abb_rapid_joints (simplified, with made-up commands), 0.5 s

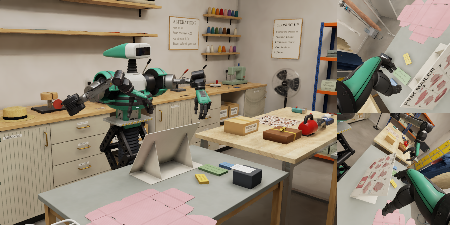R joints 52 67 -24 102 114 -93 -47, 416 -281 373, 1 8 -100, 17 98 8, 96, tips 15 -12 123, 21 106 124, 4 106 125, -13 107 122, -28 104 102. L joints 95 30 -79 85 79 -85 34, 531 59 334, -25 10 -96, -89 36 27, 47, tips 15 -16 125, 24 -78 125, 6 -78 125, -10 -40 66, -22 -39 59. Torso joints 337. Base. Camera 1675 -1340 726, -69 70 -21, 71 70 1
T_ROB_R: MoveAbsJ [52.4,67.4,-24.2,101.6,113.8,-93.2,-46.8], v10, fine, tool0;
T_ROB_R: g_MoveTo 96.0;
T_ROB_R: Set_thumb [15.0,-12.0,123.1];
T_ROB_R: Set_index [21.1,105.7,124.2];
T_ROB_R: Set_middle [4.0,106.3,125.3];
T_ROB_R: Set_ring [-12.5,106.7,121.6];
T_ROB_R: Set_little [-28.1,104.4,102.2];
T_ROB_L: MoveAbsJ [95.0,29.6,-78.7,85.5,79.5,-85.2,33.5], v10, fine, tool0;
T_ROB_L: g_MoveTo 46.9;
T_ROB_L: Set_thumb [15.1,-15.9,124.7];
T_ROB_L: Set_index [23.7,-77.9,125.4];
T_ROB_L: Set_middle [6.1,-77.6,125.3];
T_ROB_L: Set_ring [-10.0,-40.2,65.8];
T_ROB_L: Set_little [-21.6,-38.9,59.3];
Set_torso [336.8];
Set_base [0.0,0.0,0.0];

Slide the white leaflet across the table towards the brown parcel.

T_ROB_R: MoveAbsJ [52.0,67.4,-24.3,101.6,113.7,-92.9,-47.0], v10, fine, tool0;
T_ROB_L: MoveAbsJ [94.4,20.9,-82.3,84.4,78.6,-91.5,60.6], v150, fine, tool0;
T_ROB_L: g_MoveTo 46.4;
T_ROB_L: Set_thumb [15.2,-15.8,124.7];
T_ROB_L: Set_index [24.4,-77.9,125.3];
T_ROB_L: Set_middle [6.1,-77.7,124.9];
T_ROB_L: Set_ring [-10.0,-40.2,65.7];
T_ROB_L: Set_little [-21.4,-38.9,59.2];
Set_torso [339.3];
Set_base [0.1,0.2,0.0];
